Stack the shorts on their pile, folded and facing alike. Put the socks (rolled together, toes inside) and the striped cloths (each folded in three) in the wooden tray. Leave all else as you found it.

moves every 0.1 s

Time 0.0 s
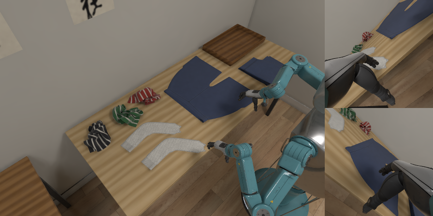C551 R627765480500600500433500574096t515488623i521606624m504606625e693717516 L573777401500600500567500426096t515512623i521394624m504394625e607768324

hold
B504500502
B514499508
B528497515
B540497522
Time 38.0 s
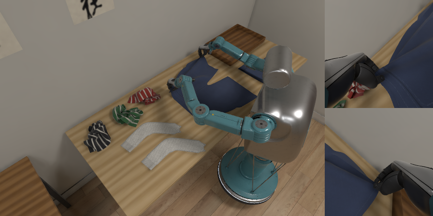C551 R572784624492599508433489574000t516544622i519558625m503555624e655759572 L512786532493599508567511426001t516458622i517441624m505443624e548739440

R509482490504500503500 L507486492504500504500t504473487
R508483490504500504500 L507486493504500504500t503473486
R505489494i500478490 L504491495503500502500m500511495
Lt500472486
R500500500t503528485 Lt500471485
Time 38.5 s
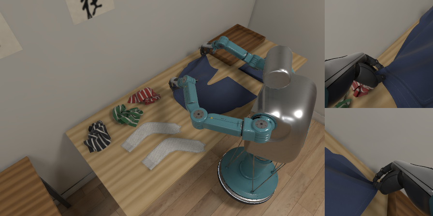C551 R575778621488598513434483573000t518545622i526557625m503552623e661760573 L514781530488598513566518427000t520458622i529444625m505446624e545739433

Rm501493497
Rt502527485 Lm500509496
hold
R500501500
Rt502527485
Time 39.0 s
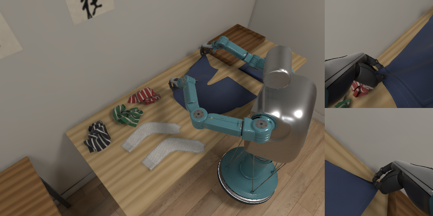C551 R575778621488599512434483573000t518546622i527557625m503551623e661760573 L514781530488598513566518427000t520458622i529443625m505446624e545739433

hold
Li491521491
hold
Lt501471485i493523490
Li500526488m500508496
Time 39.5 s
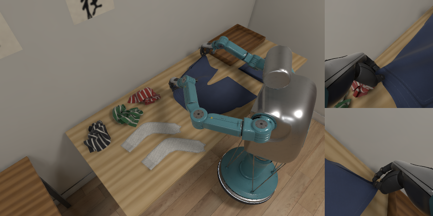C551 R575778621488599512434483573000t518546622i527557625m503551623e661760573 L514781530488598513566518427000t519457622i520441626m504447623e545739433

hold
Lm501508496
Lt501471484m501508496
hold
hold
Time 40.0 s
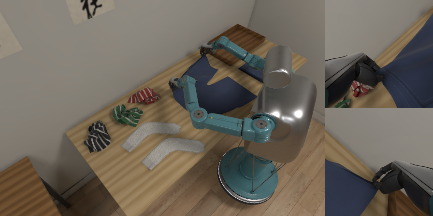C551 R575778621488599512434483573000t518546622i527557625m503551623e661760573 L514781530488598513566518427000t519456622i520440626m504448623e545739433

hold
hold
hold
hold
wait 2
R506492493502500501500t501525487i493480492m501494497 L503498497501500501500t501473486i500525489
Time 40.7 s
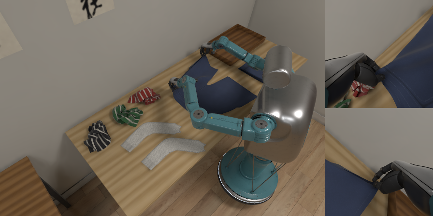C551 R575778621488599512434483573000t518546622i527557625m503551623e661760573 L514781530488598513566518427000t519456622i520440626m504448623e545739433

R512484487503500502500t501521489i493482493m501495498 L505497494503500503500t500477489i500523490m501506497e495499489
R515480484504500503500t500519491i492485494m501496498 L506496492503500503500t500480491i500521492m501505498
R514481484504500503500t500517492i492487494e521498503 L506495492503500503500t500481491i502520492m501504498
R514482484503500503500t501516493m501496498 L506496493504500503500t500483493i503519493
R514481484503499503500t501515493i497486494 L506497492504500503500i500518493m500504498
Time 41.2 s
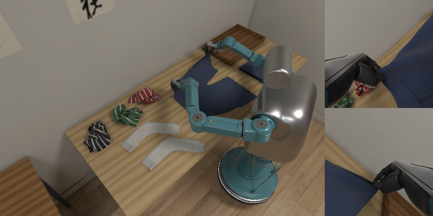C551 R581770614484597519435475572000t516546622i523557625m504552624e671760575 L517779527483597518565524428000t520457623i521441626m504447624e543739426

R514481484503500503500t501514494 L506496492503500503500t498484493
R514482484503500503500i498487495 L506496493503500503500i498517493
R515485482504500503500t501513495m500496499 L507497492504500503500t498485494
R516489481504500503500 L507499491504500503500i500517494m501503499
R516490481504500504500 L507499491504500504500i499516494
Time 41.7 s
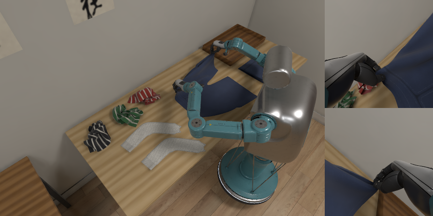C551 R590761604477594526437466570000t516546623i522557626m504552624e680759575 L520777523477594525563534430000t519457623i521441626m504447624e542742420

R516491481504500504500 L507499492504500504500
R517491481504500503500 L507499491504500504500
R517491480504500503500 L507499491504500504500m500504498
R516491480504500503500 L507499491504500504500
R516491481504500503500 L508499492505500503500
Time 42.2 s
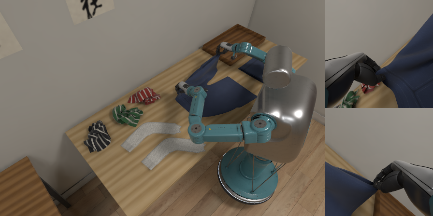C551 R598756594471590533440456567000t516546623i522557626m504552624e691759574 L524776519470590532560544433000t519457623i521440626m504447624e542746414

R516491481504500504500e519494498 L507499491505500503500e500504489
R516492482504500504500 L507500492504500504500
R510495488 L504499495
L502500498
hold
